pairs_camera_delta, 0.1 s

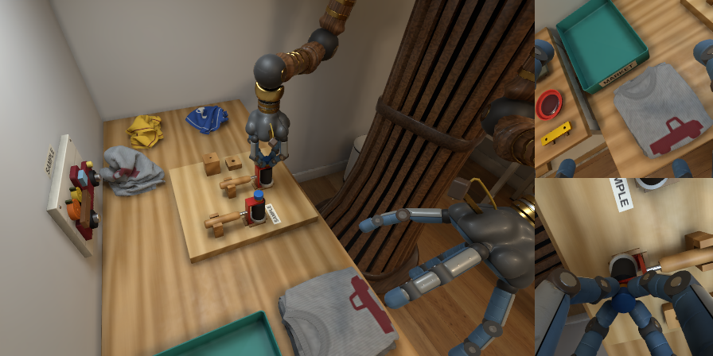R -2 -59 873, -3 73 68, -78 -45 44, 22, tips 0 -21 177, 20 -1 177, 0 21 177, -21 -1 177. L 232 171 446, -69 61 38, -44 -78 44, 195, tips 0 110 179, 110 0 179, 0 -110 179, -110 0 179. Base. Camera 699, 3 -72 -69

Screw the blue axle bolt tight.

R: position x=+0 y=+0 z=-1 rotation rx=-0.3 ry=+17.9 rz=+17.4 grip=-15 thumb thumb_x=+0 thumb_y=+8 thumb_z=-5 index index_x=-15 index_y=+1 index_z=-8 middle middle_x=-1 middle_y=-14 middle_z=-8 ring ring_x=+16 ring_y=-1 ring_z=-9 | L: position x=+0 y=+0 z=+0 rotation rx=+0.0 ry=+0.0 rz=+0.0 | base forward=+0 left=+0 turn_left=+0.0
